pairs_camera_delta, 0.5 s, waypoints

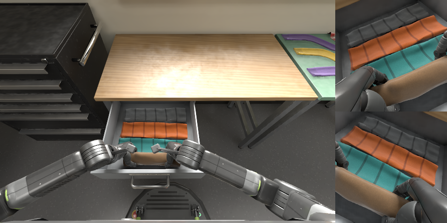R -4 213 635, -30 77 57, 0 -60 80, 18, tips 15 30 124, 21 64 125, 4 63 125, -13 61 122, -28 61 109. L -140 213 636, 31 76 57, 0 60 -80, 17, tips 15 -33 123, 21 -63 125, 4 -65 124, -12 -61 122, -28 -63 109. Base. Head 0 52. Camera 1322, 0 -55 -83

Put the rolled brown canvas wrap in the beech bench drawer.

R: position x=+0 y=+2 z=+1 rotation rx=+1.6 ry=+0.0 rz=+0.0 grip=+9 thumb thumb_x=+0 thumb_y=-6 thumb_z=+0 index index_x=+0 index_y=+5 index_z=+0 middle middle_x=+0 middle_y=+6 middle_z=+0 ring ring_x=+0 ring_y=+8 ring_z=-1 little little_x=+1 little_y=+10 little_z=+0 | L: position x=+0 y=+2 z=+0 rotation rx=+1.6 ry=-0.1 rz=+0.1 grip=+14 thumb thumb_x=+0 thumb_y=+10 thumb_z=+2 index index_x=+0 index_y=-7 index_z=+1 middle middle_x=+0 middle_y=-5 middle_z=+2 ring ring_x=+0 ring_y=-10 ring_z=+0 little little_x=+0 little_y=-10 little_z=+0 | base forward=+0 left=+0 turn_left=+0.0 | head pan=-0.1 tilt=+0.0
